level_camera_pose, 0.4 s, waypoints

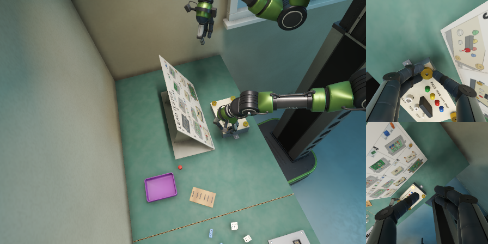R 39 578 770, 0 100 0, 42 0 91, 29, tips 0 -24 145, 12 23 146, -12 23 147. L 120 859 480, 1 100 0, -94 1 34, 17, tips 0 19 145, 12 -14 147, -12 -15 146. Base. Camera 926, -8 85 52, 100 9 0
R510645442500600500542500591029t500500500i500500500m500500500 L530715370501600500406501534017t500500500i500500500m500500500 B500500500

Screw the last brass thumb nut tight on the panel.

R510645443500600500542500591029i500500501 L530715370501600500423501563000t500484493i500513494m500512495
